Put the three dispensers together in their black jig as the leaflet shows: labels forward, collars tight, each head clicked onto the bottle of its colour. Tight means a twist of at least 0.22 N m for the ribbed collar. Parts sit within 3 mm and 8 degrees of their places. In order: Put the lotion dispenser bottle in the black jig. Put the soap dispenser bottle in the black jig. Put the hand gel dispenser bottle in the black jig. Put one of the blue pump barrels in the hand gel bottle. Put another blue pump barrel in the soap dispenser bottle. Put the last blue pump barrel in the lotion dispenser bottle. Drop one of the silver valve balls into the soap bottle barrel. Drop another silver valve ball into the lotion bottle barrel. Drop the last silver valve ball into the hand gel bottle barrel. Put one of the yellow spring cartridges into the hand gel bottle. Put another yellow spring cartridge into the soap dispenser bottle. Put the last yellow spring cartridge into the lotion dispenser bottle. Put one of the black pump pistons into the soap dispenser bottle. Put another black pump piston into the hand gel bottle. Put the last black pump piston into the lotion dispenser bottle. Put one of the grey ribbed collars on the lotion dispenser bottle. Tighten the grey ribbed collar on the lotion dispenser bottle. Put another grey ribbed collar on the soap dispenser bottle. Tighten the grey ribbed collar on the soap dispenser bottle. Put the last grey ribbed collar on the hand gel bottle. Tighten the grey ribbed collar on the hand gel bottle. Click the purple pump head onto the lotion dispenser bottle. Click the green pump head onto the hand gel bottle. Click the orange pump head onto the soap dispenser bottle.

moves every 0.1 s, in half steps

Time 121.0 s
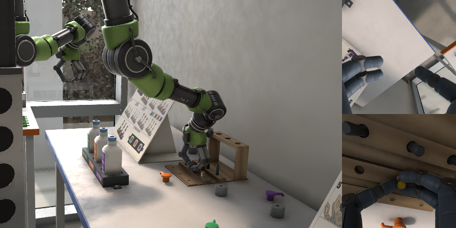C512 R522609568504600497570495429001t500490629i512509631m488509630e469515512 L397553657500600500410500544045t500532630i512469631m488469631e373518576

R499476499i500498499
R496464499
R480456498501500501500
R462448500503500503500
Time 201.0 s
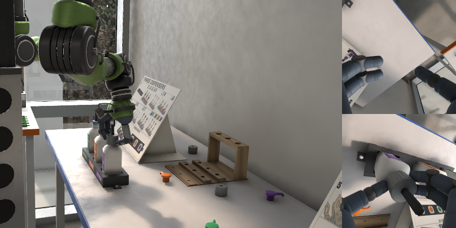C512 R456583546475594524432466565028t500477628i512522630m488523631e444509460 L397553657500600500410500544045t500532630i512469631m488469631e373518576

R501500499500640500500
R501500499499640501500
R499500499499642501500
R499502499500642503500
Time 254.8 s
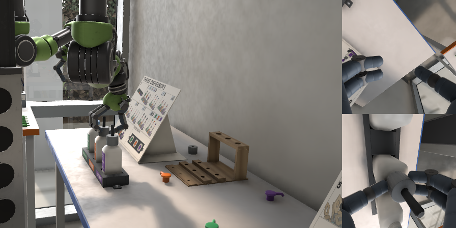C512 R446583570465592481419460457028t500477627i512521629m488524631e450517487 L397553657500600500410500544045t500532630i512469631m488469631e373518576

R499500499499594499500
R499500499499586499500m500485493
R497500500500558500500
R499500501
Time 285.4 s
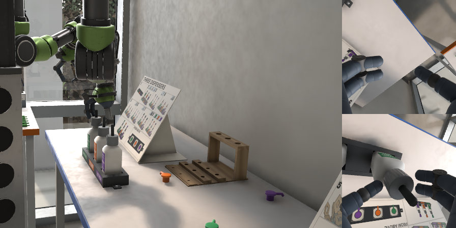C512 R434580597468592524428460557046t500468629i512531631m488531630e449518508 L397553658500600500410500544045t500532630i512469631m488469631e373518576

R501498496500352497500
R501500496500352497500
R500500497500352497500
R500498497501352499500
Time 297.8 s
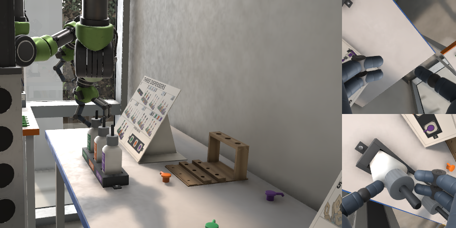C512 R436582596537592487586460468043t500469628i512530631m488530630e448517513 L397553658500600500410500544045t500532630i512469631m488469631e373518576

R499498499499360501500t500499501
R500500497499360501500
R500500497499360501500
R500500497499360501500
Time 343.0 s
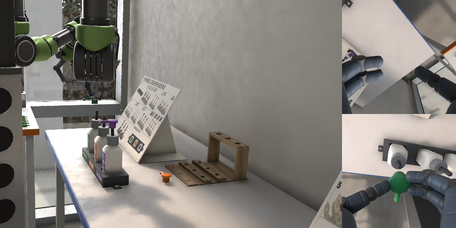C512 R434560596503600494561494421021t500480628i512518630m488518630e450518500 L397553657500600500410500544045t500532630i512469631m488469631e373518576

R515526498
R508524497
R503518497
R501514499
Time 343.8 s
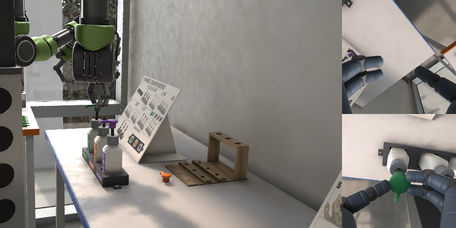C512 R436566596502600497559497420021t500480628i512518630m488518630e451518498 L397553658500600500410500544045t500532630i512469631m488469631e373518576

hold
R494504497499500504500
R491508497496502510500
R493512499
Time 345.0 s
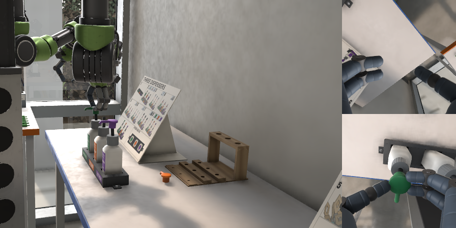C512 R435569597497600496559499419021t500480628i512518629m488518629e450518498 L397553657500600500410500544045t500532630i512469631m488469631e373518576

R500492494
R498484496
R498478496
Rm500487493
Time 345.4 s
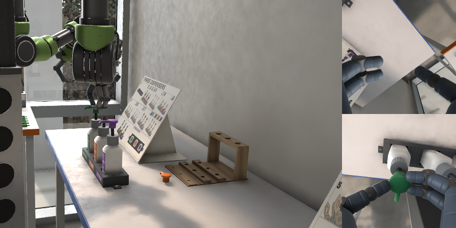C512 R435567596497600495559498419021t500480628i512518629m488518630e450518498 L397553658500600500410500544045t500532630i512469631m488469631e373518576

R500488497
hold
hold
hold
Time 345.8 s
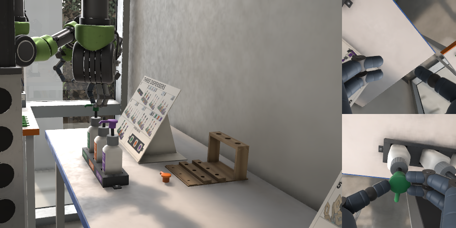C512 R435566596497600495559498419021t500480628i512518629m488518629e450518498 L397553657500600500410500544045t500532630i512469631m488469631e373518576

hold
R499504499501500496500
R497508500504500493500
R497512500
R499512499501500499500
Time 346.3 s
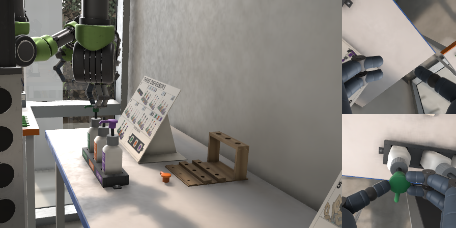C512 R435567596500600497559498419021t500480628i512518629m488518629e450518498 L397553658500600500410500544045t500532630i512469631m488469631e373518576

R500508497496500510500
R501504499492500520500t500511495i500491496m500490495
R501500499492500517500t500504499i500497499m500496499
Rt500499500i500501500m500501500
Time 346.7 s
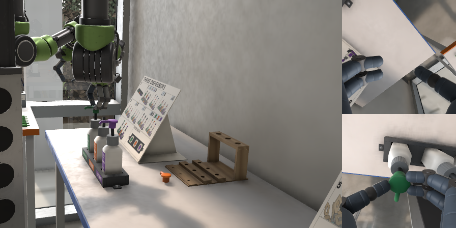C512 R435568596493600494559499419021t500479628i512518629m488518629e450518500 L397553657500600500410500544045t500532630i512469631m488469631e373518576

R498500496t500498500i500502500m500502500
Rt500497499i500503500m500503499
R498496496t500496499i500504500m500504499
R500488497t500491500i500511500m500510500
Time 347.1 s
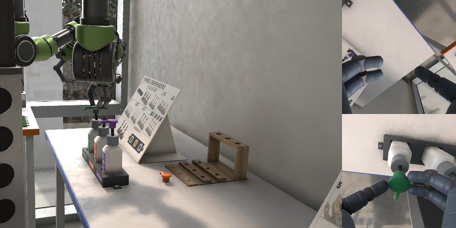C512 R434568596491599493559499419028t500476628i512521630m488521629e450518500 L397553658500600500410500544045t500532630i512469631m488469631e373518576

R500478497504500493500t500493501i500509501
R499470499507500487500m500506501
R497476497t500499501
hold
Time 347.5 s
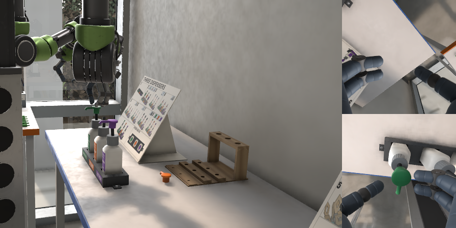C512 R435564596495600495559499419043t500469629i512529630m488529630e450518499 L397553658500600500410500544045t500532630i512469631m488469631e373518576

hold
hold
hold
R503508497505500494500
R504518496508500491500
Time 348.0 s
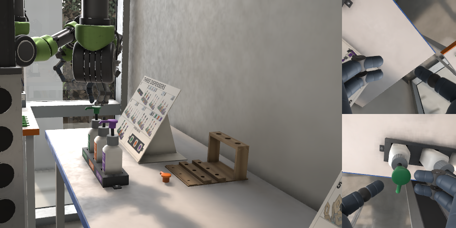C512 R435563596497600496559498419044t500469629i512530630m488530630e450518499 L397553658500600500410500544045t500532630i512469631m488469631e373518576

R503522494510500493500
R501518496t500504500i500496500m500496500
R501512496t500505500i500495500m500495500
R500508497t500505500i500495500
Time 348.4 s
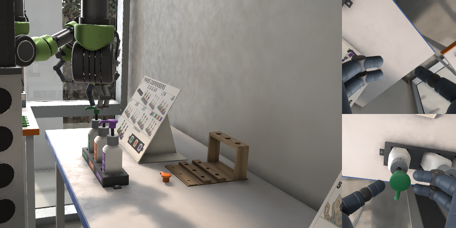C512 R435567596501600500559500419038t500472629i512527630m488527630e451518496 L397553657500600500410500544045t500532630i512469631m488469631e373518576

Rt500505500i500495500m500495500
Rt500505500i500495500m500495500
Rt500505500i500495500
Rt500505500i500495500m500496500
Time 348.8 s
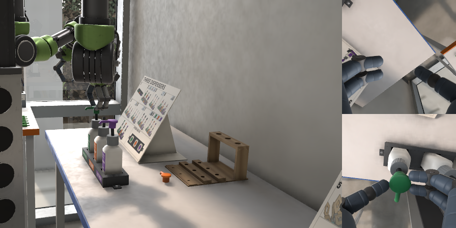C512 R435568596500600500559500419028t500477629i512522630m488522630e451518496 L397553658500600500410500544045t500532630i512469631m488469631e373518576

R497496500503498494500t500502500i500495500m500495500
R496492502503498491500t500503498i500498499m500498499
R496496502t500509495i500494497m500494497
R497502500501498499500t500516490i500490494m500490495
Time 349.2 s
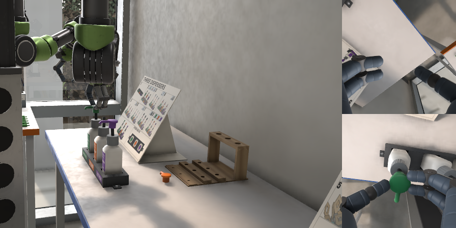C512 R435567596504600501560499420023t500479629i512520631m488520630e451518496 L397553657500600500410500544045t500532630i512469631m488469631e373518576

R499504499496498510500t500516490i500488494m500489495
R499502499492500520500t500511494i500491496m500491496
R500500497494500519500t500503499i500497499m500497499
Rt500498501i500501500m500501500
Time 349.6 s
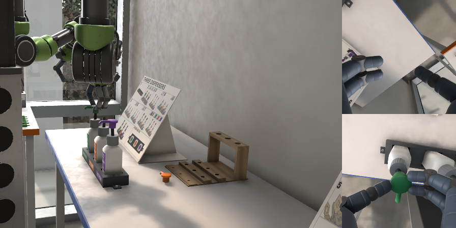C512 R434568597497600499560501420021t500481627i512520630m488520630e451518497 L397553658500600500410500544045t500532630i512469631m488469631e373518576

Rt500497501i500502500m500502500
R498498496t500496500i500503500m500503500
R500494497t500495500i500504500m500504500
R500488497t500491500i500509500m500508500
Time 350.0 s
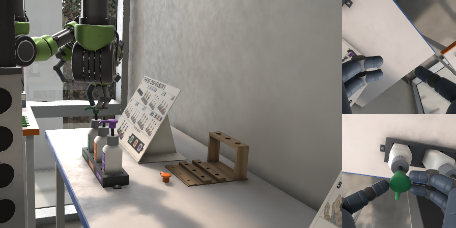C512 R434567596494600498560502420030t500476628i512523630m488523630e451518497 L397553657500600500410500544045t500532630i512469631m488469631e373518576

R499478499501500493500t500493501
R499472499504500487500i500505500
R497476497504500487500
R498486496504500493500
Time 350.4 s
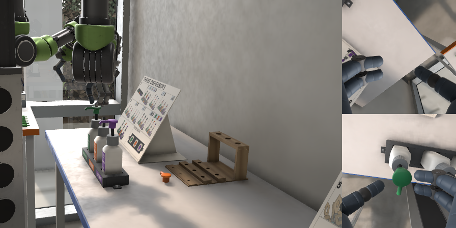C512 R434564596499600499560500420043t500470629i512530630m488530630e451518497 L397553658500600500410500544045t500532630i512469631m488469631e373518576

Rt500499500
hold
hold
R503510497
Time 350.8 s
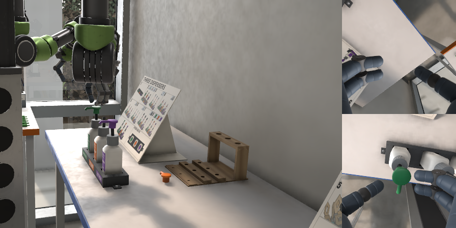C512 R434563596500600500560500420044t500469629i512530630m488530630e451518497 L397553658500600500410500544045t500532630i512469631m488469631e373518576

R504520496
R504524493
R503520494t500504500i500496500m500496500
R500514497t500505500i500495500m500495500
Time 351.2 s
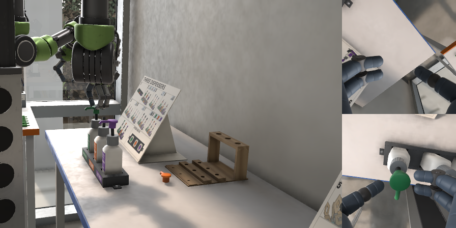C512 R435567596500600500560500420041t500471629i512528630m488528630e451518496 L397553658500600500410500544045t500532630i512469631m488469631e373518576

R500508497t500505500
Rt500505500i500495500m500495500
Rt500505500i500495500m500495500
Rt500505500
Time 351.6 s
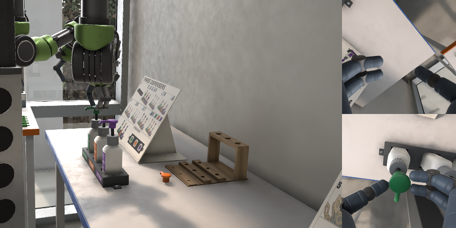C512 R435568596500600500560500420030t500476629i512523630m488523630e451518496 L397553658500600500410500544045t500532630i512469631m488469631e373518576

R499500499t500505500i500495500m500495500
R496496502501502496500t500505500i500495500m500496500
R494494503503504491500t500501500i500500501m500500501
R494496503t500506496i500496498m500496498
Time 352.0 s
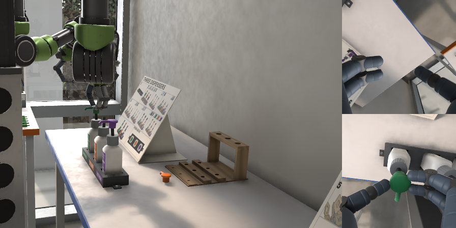C512 R435567596503600501559499419025t500479630i512521631m488521631e451518496 L397553657500600500410500544045t500532630i512469631m488469631e373518576

R497502500501502499500t500513492i500491495m500491495
R499504499496500510500t500517489i500487493m500487493
R500502497492500520500t500512493i500491496m500491496
R500500497494500519500t500503499i500497499m500497499
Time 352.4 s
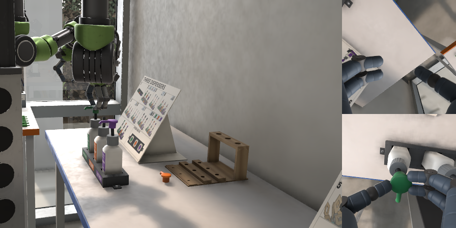C512 R434568596499600499559500419021t500482627i512520630m488520630e451518497 L397553658500600500410500544045t500532630i512469631m488469631e373518576

R500500497t500498501i500501501m500501501
R500500497t500496501i500503501m500503501
Rt500496501i500504501m500504501
Rt500495500i500505500m500505500
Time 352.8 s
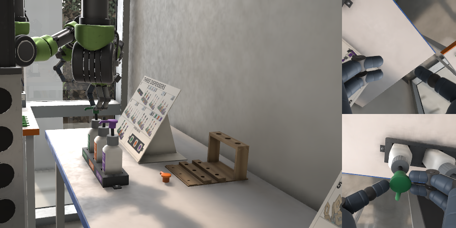C512 R434568596494600497559501419029t500477629i512523631m488523631e450518497 L397553658500600500410500544045t500532630i512469631m488469631e373518576

Rt500491500i500508500m500507500
Ri500506500
hold
hold
hold
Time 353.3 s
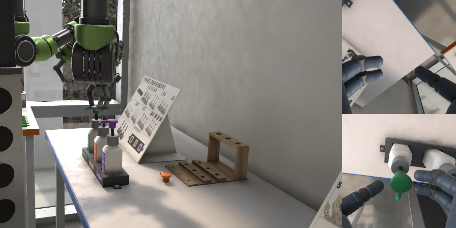C512 R434568596494600497559501419044t500469629i512530631m488530631e450518497 L397553658500600500410500544045t500532630i512469631m488469631e373518576

Rt500500501
hold
R500494497
R500488497
R500478497504500493500
R497472497505500486500
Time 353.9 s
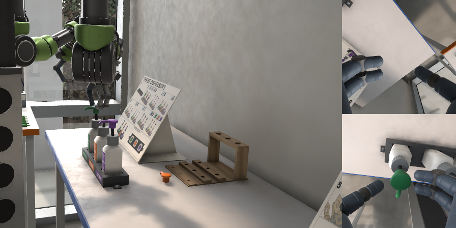C512 R435566596496600498559501419044t500469630i512530631m488530631e451518497 L397553658500600500410500544045t500532630i512469631m488469631e373518576

R497476497
hold
hold
hold
hold
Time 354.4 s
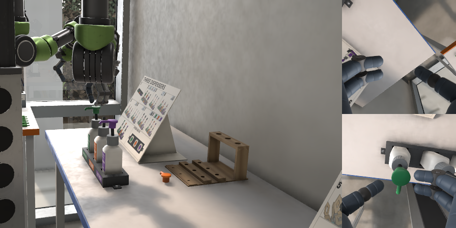C512 R434563596500600500559500419044t500469630i512530631m488530631e451518497 L397553658500600500410500544045t500532630i512469631m488469631e373518576

R514488491503506500500
R531478482504514501500
R551478471506524503500
R565488462503532503500
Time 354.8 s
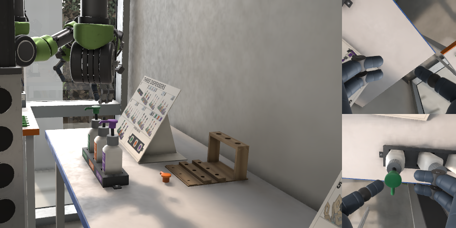C512 R440561594499600502551502414044t500469630i512530631m488530631e451518493 L397553658500600500410500544045t500532630i512469631m488469631e373518576

R578506452501538501500
R584524445500540500500
R591542437499544499500
R592552433499546499500
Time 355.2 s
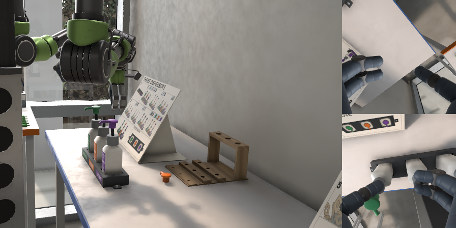C512 R453564586499600502532502405044t500469630i512530631m488530631e449517483 L397553657500600500410500544045t500532630i512469631m488469631e373518576

R594562429499550499500
R592568427499552499500
R591574426497552497500
R588578426497552497500
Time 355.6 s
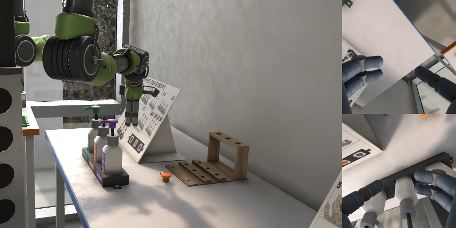C512 R471577573499600501499501400044t500469630i512530631m488530631e442515474 L397553657500600500410500544045t500532630i512469631m488469631e373518576

R587580425497552497500
R585582426499552499500
R582582426499550499500
R580580429498548496500
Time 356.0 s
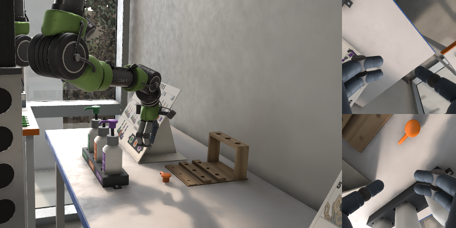C512 R484589562499600500473500404044t500469630i512530631m488530631e435513474 L397553657500600500410500544045t500532630i512469631m488469631e373518576

R573576434498544496500
R566570441498542496500
R555560450500536497500
R544548459500528497500
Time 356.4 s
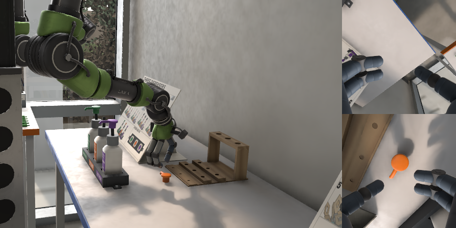C512 R495601552500600500450500414044t500469630i512530631m488530631e431514478 L397553657500600500410500544045t500532630i512469631m488469631e373518576

R527530474499518499500
hold
hold
hold
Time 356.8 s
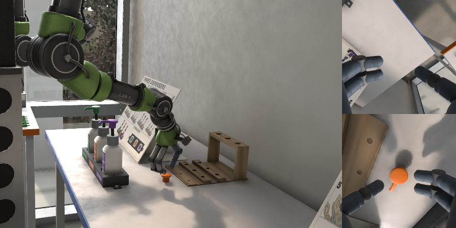C512 R499605549500600499443499418044t500469630i512530631m488530631e431514480 L397553657500600500410500544045t500532630i512469631m488469631e373518576

hold
R501504499501498499500
R504512498
R504518498
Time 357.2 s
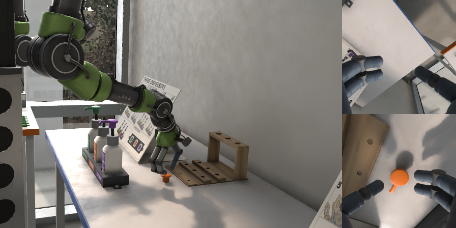C512 R499606549501600500444500417044t500469630i512530631m488530631e431514481 L397553657500600500410500544045t500532630i512469631m488469631e373518576

R501522499
R499520499
R499518499t500505500i500496500m500496500
R499512499i500495500m500495500
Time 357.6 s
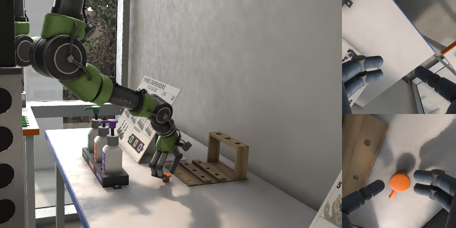C512 R499609549500600500444500417040t500471630i512528631m488528631e432515482 L397553657500600500410500544045t500532630i512469631m488469631e373518576

R499508499t500505500i500495500m500495500
Rt500505500i500495500m500495500
Rt500505500i500495500m500495500
Rt500505500i500495500m500495500
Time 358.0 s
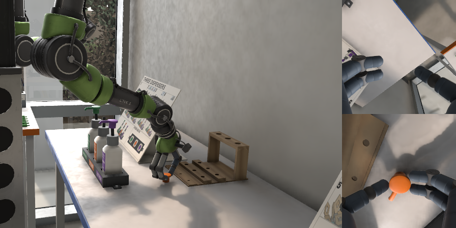C512 R499610549501600500444500417029t500477630i512523631m488523631e433515482 L397553657500600500410500544045t500532630i512469631m488469631e373518576

Rt500505500i500495500m500495500
Rt500501500i500495500m500499500
Rt500501499i500499500
Rt500508495i500496497m500494497
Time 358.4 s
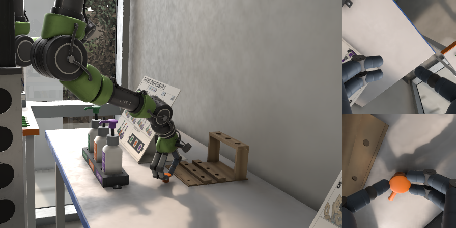C512 R499610549501600500444500417025t500478630i512519631m488521631e433515482 L397553657500600500410500544045t500532630i512469631m488469631e373518576

Rt500515491i500492495m500489495
R499494499t500513493
R499482499i500491496
R493466502500494500500
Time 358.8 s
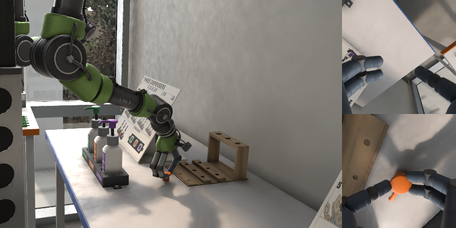C512 R499609549501600500444500417022t500481628i512519630m488521631e432515482 L397553657500600500410500544045t500532630i512469631m488469631e373518576

R483450506500482500500m500489495
R469436512497468500500
R457426517496454502500t500512494i500490496
R446418523497444503500i500490495m500488494
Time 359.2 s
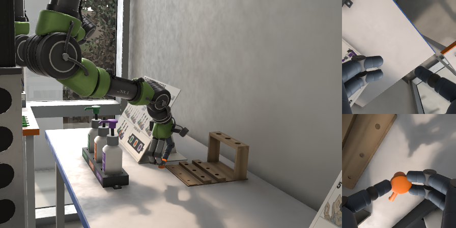C512 R495600551501600499457499410021t500481628i512519630m488521631e430514478 L397553657500600500410500544045t500532630i512469631m488469631e373518576

R434412526497434503500t500514492i500488494m500487493
R425408531499428504500t500515492m500486493
R416406531499424504500
R409406533500422506500
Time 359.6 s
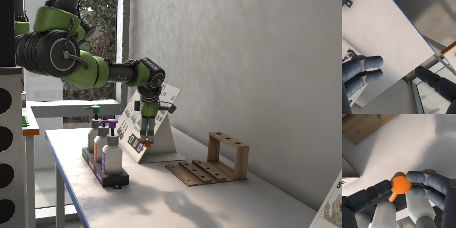C512 R481582556500600497502497400021t500481628i512519630m488520630e430512473 L397553657500600500410500544045t500532630i512469631m488469631e373518576

R402408535500420506500
R397412538500420506500
R392418539499420504500
R391426538497424503500
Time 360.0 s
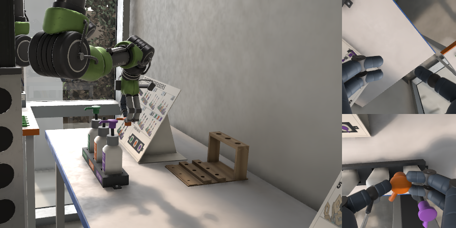C512 R464568563500600497547497412021t500481628i512519630m488520630e437513470 L397553657500600500410500544045t500532630i512469631m488469631e373518576

R391436538499428501500
R399452535497436500500
R411468531497444500500
R433482525497460500500
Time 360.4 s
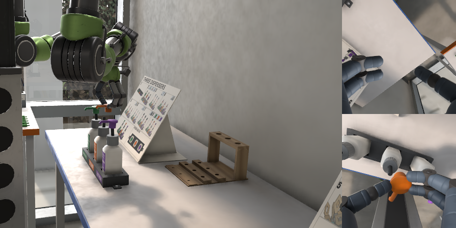C512 R448560569503600496575495435021t500481628i512519630m488520630e446515474 L397553657500600500410500544045t500532630i512469631m488469631e373518576

R459492514499476501500
hold
hold
hold
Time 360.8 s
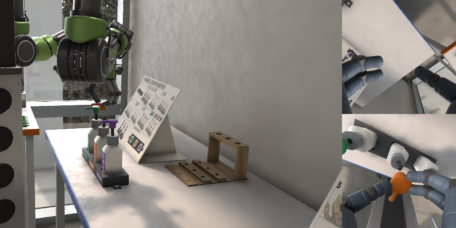C512 R445559570503600495580495440021t500481628i512519630m488520630e448516477 L397553658500600500410500544045t500532630i512469631m488469631e373518576

hold
R504510501500502506500
R510520504502502507500
R510526504
